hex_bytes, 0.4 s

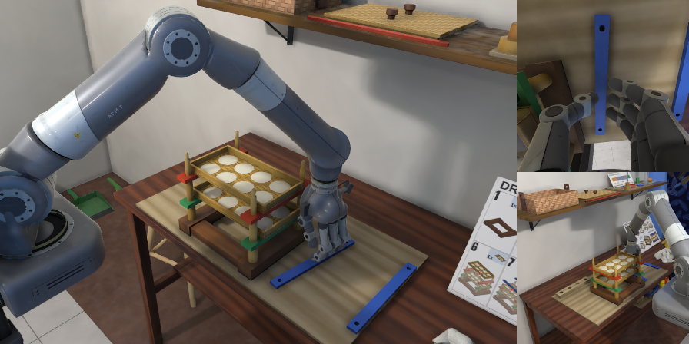R 164 714 821, 2 100 0, 59 -1 -81, 14, tips 0 -20 176, 30 18 178, 0 18 178, -30 17 178. Camera 786, 1 52 85, 100 -2 0

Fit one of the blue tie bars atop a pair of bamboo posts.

7E07F388280E7D07B6E87800800800800800800800800800800800800
